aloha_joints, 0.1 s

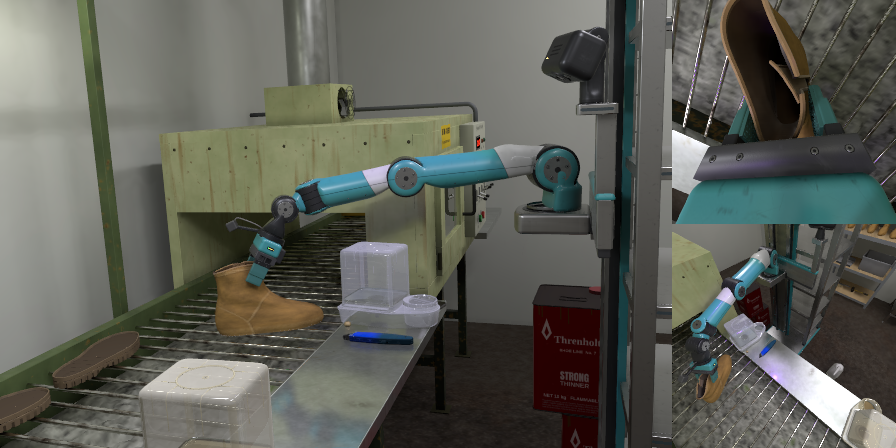R joints -15 85 24 -13 42 -9, 937 135 124, 41 28 -87, 57 -82 1, 56. Torso joints 739. Camera 197 1555 523, 33 -93 -17, -94 -33 -5
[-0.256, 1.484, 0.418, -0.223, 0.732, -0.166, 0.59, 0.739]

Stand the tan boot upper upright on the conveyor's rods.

[-0.256, 1.485, 0.420, -0.222, 0.731, -0.166, 0.94, 0.739]
